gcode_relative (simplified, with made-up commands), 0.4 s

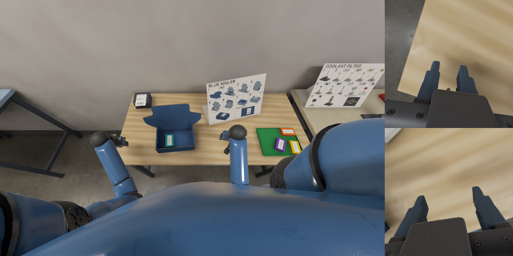R 386 -286 102, 28 -12 -95, -40 -91 -1, 74. L 477 357 78, 29 1 -96, 2 -100 0, 30. Base. Head -10 60. Camera 95 -12 826, 49 -9 -87, -18 -98 0

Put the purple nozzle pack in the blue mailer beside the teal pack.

T1 G91 G1 X-21.6 Y-93.1 Z-8.1 A0.0 B0.0 C-4.3 S73.5
